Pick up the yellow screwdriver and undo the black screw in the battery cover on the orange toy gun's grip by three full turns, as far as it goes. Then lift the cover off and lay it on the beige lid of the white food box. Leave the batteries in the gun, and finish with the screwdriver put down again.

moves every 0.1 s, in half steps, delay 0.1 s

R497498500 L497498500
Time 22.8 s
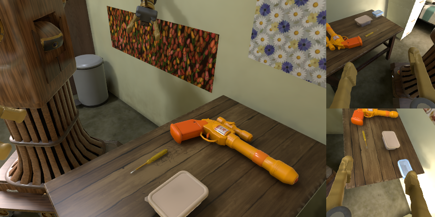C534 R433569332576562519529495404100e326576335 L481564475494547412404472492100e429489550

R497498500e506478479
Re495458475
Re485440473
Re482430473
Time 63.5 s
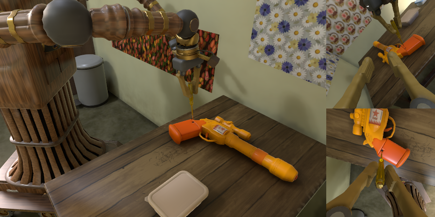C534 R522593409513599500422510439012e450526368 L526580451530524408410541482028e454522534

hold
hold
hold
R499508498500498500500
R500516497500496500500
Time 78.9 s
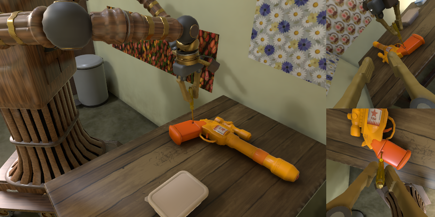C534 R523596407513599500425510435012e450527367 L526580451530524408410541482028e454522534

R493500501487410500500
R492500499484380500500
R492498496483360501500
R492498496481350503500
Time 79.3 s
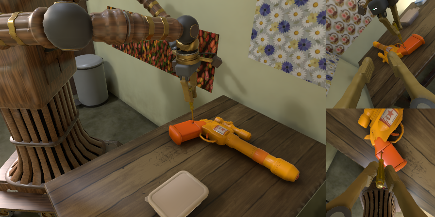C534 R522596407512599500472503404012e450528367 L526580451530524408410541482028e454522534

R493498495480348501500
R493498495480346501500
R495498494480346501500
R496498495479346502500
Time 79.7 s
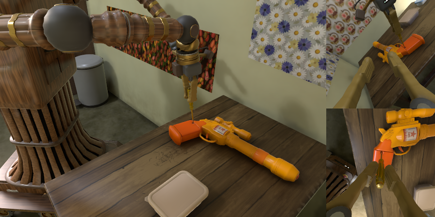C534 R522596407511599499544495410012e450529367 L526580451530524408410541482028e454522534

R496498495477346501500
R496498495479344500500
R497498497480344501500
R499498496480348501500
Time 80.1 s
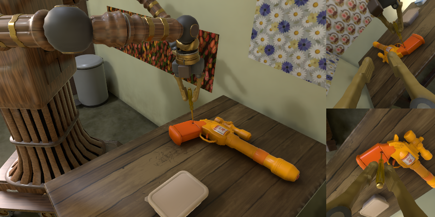C534 R522596406512599498596488474012e450529367 L526580451530524408410541482028e454522534

R499498498483368501500
R499496498486396502500
R497488500
R494480500496478498500
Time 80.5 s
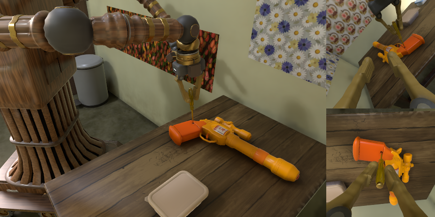C534 R523596406512599498590490542012e450530367 L526580451530524408410541482028e454522534

R493478501502512499500
R492482499506540498500
R492488499510576499500
R492492499514608498500
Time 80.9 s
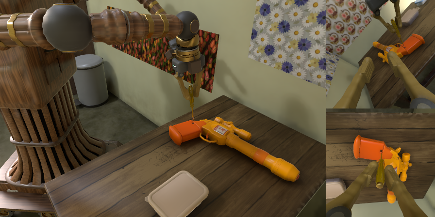C534 R522593406512599497594489531012e450528366 L526580451530524408410541482028e454522534

R491496502517630499500
R493498504519642497500
R493498504519646497500
R493496504519648497500
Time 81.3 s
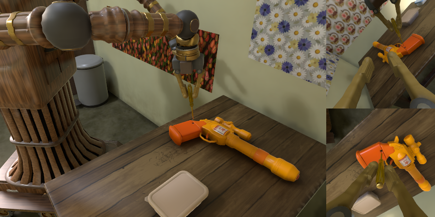C534 R522593406512599498590488458012e450527366 L526580451530524408410541482028e454522534

R494496502520648499500e507518523
R495498504520648499500
R495498504520648499500
R495498504520648499500
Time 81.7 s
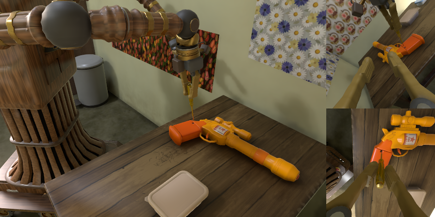C534 R522593407511599499541495409012e450527367 L526580451530524408410541482028e454522534

R497496503519648497500
R497496503519648497500
R497496503519648497500
R498496501518644500500
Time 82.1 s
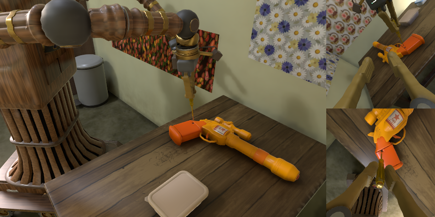C534 R522593407512599500462505407012e450526367 L526580451530524408410541482028e454522534

R498496501517624499500
R497496500513600500500
R497498500507564499500
R494498500504534499500
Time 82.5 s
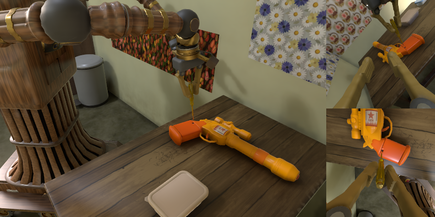C534 R523593407513599500414511450012e450525367 L526580451530524408410541482028e454522534

hold
R494498500
hold
hold
R497508497
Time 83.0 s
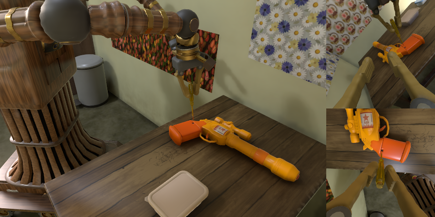C534 R523593407513599500410512459012e449525367 L526580451530524408410541482028e454522534

R499516498500498500500
R499520498
R497516500
R496508498
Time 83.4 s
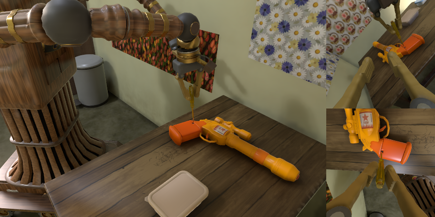C534 R523595407513599501410512459012e450526368 L526580451530524408410541482028e454522534

R495504497
hold
R493500498
hold
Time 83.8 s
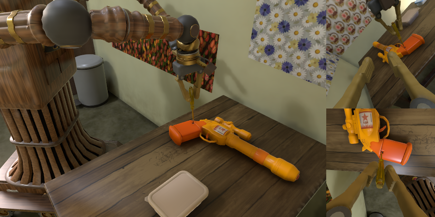C534 R523596407513599501410512458012e450527367 L526580451530524408410541482028e454522534

R493500498
hold
R493500498
hold
hold
R494500500498500501500
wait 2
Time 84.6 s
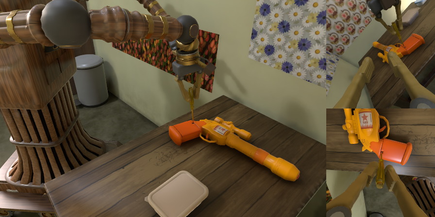C534 R523596407513599501410512458012e450526367 L526580451530524408410541482028e454522534

hold
R493498498
hold
R493500498
hold
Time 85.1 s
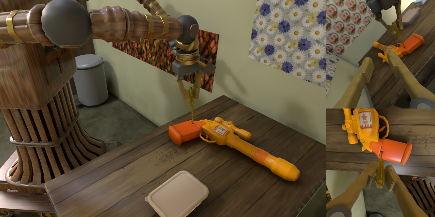C534 R523596407513599500410512458012e450526367 L526580451530524408410541482028e454522534

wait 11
R497500500
hold
R498500501
hold
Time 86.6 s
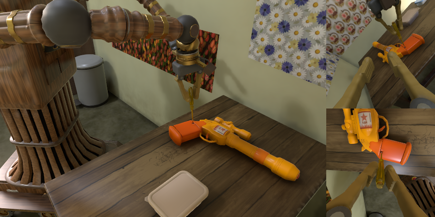C534 R523596407512599500410511458012e450527367 L526580451530524408410541482028e454522534

R498498501
hold
R498498501
hold
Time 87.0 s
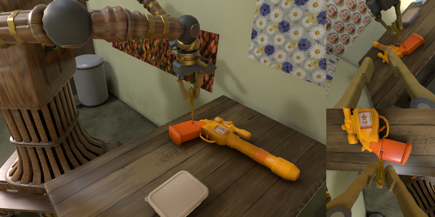C534 R523596407512599500410511458012e450527368 L526580451530524408410541482028e454522534

R497500500
hold
hold
R494498500497478500500
